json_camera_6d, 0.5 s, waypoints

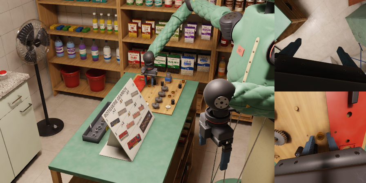R 88 -59 2284, 3 86 51, -95 -13 28, 37. L 231 189 955, 3 86 50, 33 47 -82, 110. Base. Camera 1135, -3 -86 -50
{"right": {"position": [0.088, -0.059, 2.284], "rotation": [-0.308, 0.490, -0.815, -0.951, -0.133, 0.279], "gripper": 0.037}, "left": {"position": [0.231, 0.189, 0.955], "rotation": [0.944, -0.188, 0.273, 0.330, 0.466, -0.821], "gripper": 0.110}, "base": [0.000, 0.000, 0.000]}

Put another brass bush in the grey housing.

{"right": {"position": [0.088, -0.055, 2.286], "rotation": [-0.308, 0.489, -0.816, -0.951, -0.133, 0.279], "gripper": 0.000}, "left": {"position": [0.232, 0.188, 0.955], "rotation": [0.944, -0.189, 0.272, 0.330, 0.466, -0.821], "gripper": 0.110}, "base": [0.000, 0.000, 0.000]}
